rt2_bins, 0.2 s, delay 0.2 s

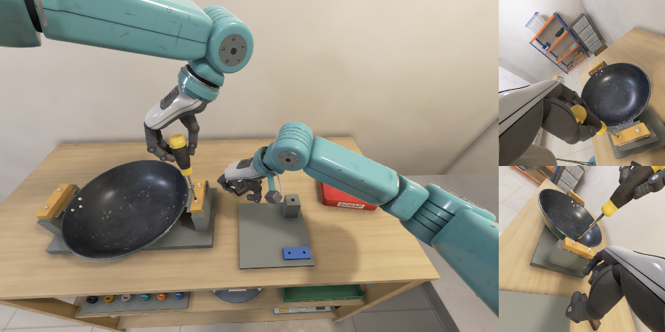R 459 2 142, 0 0 -100, 48 88 0, 23, tips 16 21 106, 17 73 108, 6 44 74. L 461 122 301, -1 1 -100, 23 -97 -1, 23, tips 15 -26 124, 23 -64 126, 6 -63 126. Base. Head -3 46. Camera 145 -4 576, 70 -4 -72, -5 -100 0

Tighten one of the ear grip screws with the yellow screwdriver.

0 128 128 128 128 128 128 194 128 128 128 128 128 128 128 128 128 128 128 124 127 128 124 235 128 128 128 128 128 128 128 128 128 128 128 128 128 128
